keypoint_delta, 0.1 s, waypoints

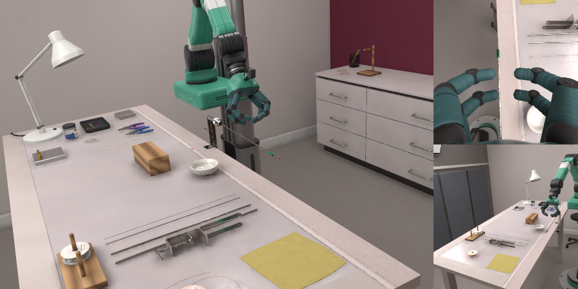R 63 397 1200, 17 84 -52, -90 -8 -43, 24, tips 18 -21 130, 18 19 130, -18 19 130, -18 -19 130. Camera 568, -4 35 93, 99 10 0

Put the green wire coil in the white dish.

R544535477501499496495494490t500500501i500502501m500502501r500498501
